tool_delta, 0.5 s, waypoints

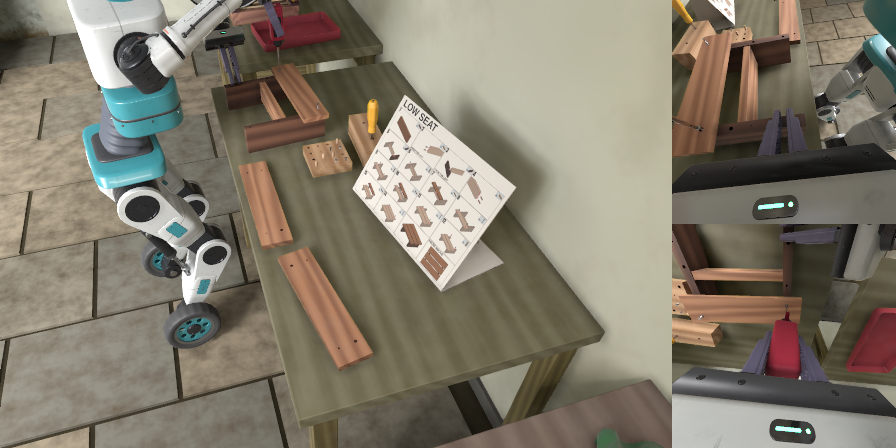R -182 748 1651, 29 95 8, -25 0 97, 42. L -330 897 1593, 27 70 -66, -93 1 -37, 10. Base. Camera 998, 0 70 71, 100 0 0

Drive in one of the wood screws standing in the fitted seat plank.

R502500516500500501487 L494500506499499500500 B500500500
